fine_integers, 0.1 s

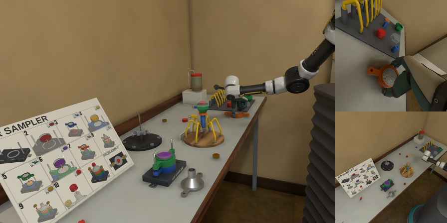R 331 -639 19, 0 0 -100, -53 -85 0, 68, tips 15 7 124, 24 90 125, 6 89 125, -10 40 60, -21 39 54. Base. Camera 534 789 461, 14 -95 -28, -99 -12 -7
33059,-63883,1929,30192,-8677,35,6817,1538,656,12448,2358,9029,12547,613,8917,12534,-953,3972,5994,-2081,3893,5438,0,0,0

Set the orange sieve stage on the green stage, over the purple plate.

33085,-63904,2926,30191,-8678,45,5329,1605,2863,12226,2256,7954,12554,616,7642,12414,-953,4072,5694,-2081,3993,5238,-1,-1,1
